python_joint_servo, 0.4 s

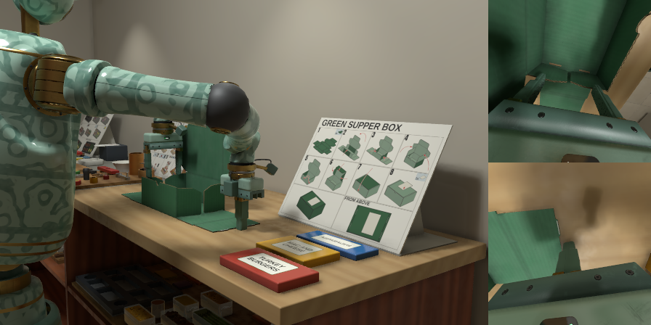R joints 91 51 -100 101 106 -88 74, 489 -270 12, 0 0 -100, 6 -100 0, 0. L joints 97 34 -94 99 118 -102 5, 504 141 92, 0 0 -100, -100 4 0, 89. Torso joints 268. Base. Camera -248 -1223 327, 61 78 -13, 79 -62 0
right.servo_j([1.581, 0.896, -1.744, 1.767, 1.850, -1.543, 1.298])
right.gripper.move(0.000)
left.servo_j([1.691, 0.588, -1.635, 1.728, 2.059, -1.788, 0.091])
left.gripper.move(0.089)
torso.move(0.268)
base.move(0.000, 0.000, 0.000)

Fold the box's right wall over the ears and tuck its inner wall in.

right.servo_j([1.501, 1.049, -1.687, 1.997, 1.493, -1.298, 1.398])
left.servo_j([1.675, 0.579, -1.637, 1.701, 2.065, -1.785, 0.068])
left.gripper.move(0.090)
torso.move(0.267)
base.move(0.000, 0.000, 0.001)
